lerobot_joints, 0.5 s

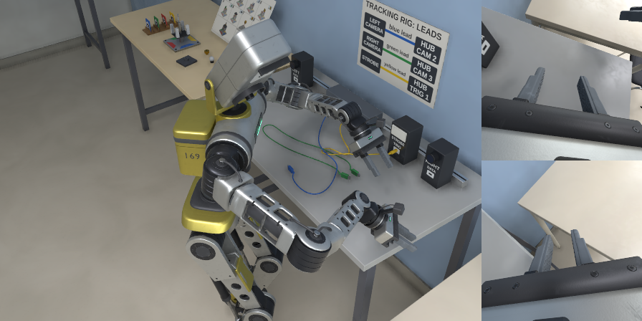R joints 80 37 -104 105 -159 65 92, 564 -132 97, 79 0 -62, 1 -100 0, 30. L joints 30 49 -36 120 -128 60 9, 484 143 130, 57 -48 -67, -64 -77 0, 54. Torso joints 430. Base. Camera 348 -1165 1226, -19 75 -64, 98 20 -6
{"right_j1.pos": 79.6, "right_j2.pos": 37.1, "right_j3.pos": -103.9, "right_j4.pos": 105.4, "right_j5.pos": -159.2, "right_j6.pos": 64.9, "right_j7.pos": 92.2, "right_grip.pos": 28, "left_j1.pos": 29.8, "left_j2.pos": 48.6, "left_j3.pos": -36.1, "left_j4.pos": 119.5, "left_j5.pos": -127.8, "left_j6.pos": 59.7, "left_j7.pos": 8.8, "left_grip.pos": 49, "t1.pos": 430.2, "forward.pos": 0.0, "left.pos": 0.0, "turn_left.pos": 0.0}

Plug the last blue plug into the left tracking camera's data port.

{"right_j1.pos": 79.6, "right_j2.pos": 37.2, "right_j3.pos": -103.9, "right_j4.pos": 105.4, "right_j5.pos": -159.3, "right_j6.pos": 64.9, "right_j7.pos": 92.2, "right_grip.pos": 28, "left_j1.pos": 29.8, "left_j2.pos": 48.6, "left_j3.pos": -36.1, "left_j4.pos": 119.5, "left_j5.pos": -127.9, "left_j6.pos": 59.8, "left_j7.pos": 8.8, "left_grip.pos": 49, "t1.pos": 430.2, "forward.pos": 0.0, "left.pos": 0.0, "turn_left.pos": 17.8}
